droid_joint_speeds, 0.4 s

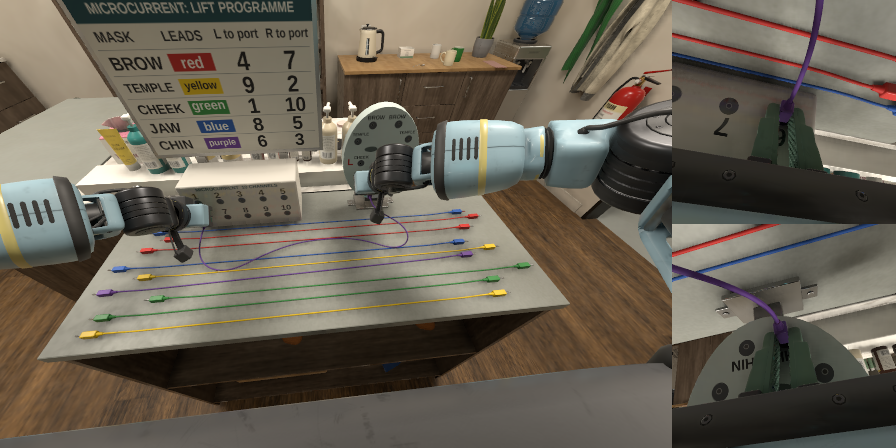R joints 121 28 -116 93 -124 55 -98, 650 -148 88, 64 0 -76, 0 100 1, 11. L joints 120 50 -121 102 49 -47 75, 619 298 49, 64 1 -77, -1 100 0, 11. Torso joints 456. Base. Camera 163 -8 487, 68 -7 -73, -10 -100 0

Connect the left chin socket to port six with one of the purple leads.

[0.02, -0.01, -0.02, -0.02, 0.01, -0.02, 0.00, 0.76, 0.00, 0.00, 0.00, -0.01, 0.00, 0.02, -0.02, 0.77, -0.002, -0.002, 0.000, 0.000]
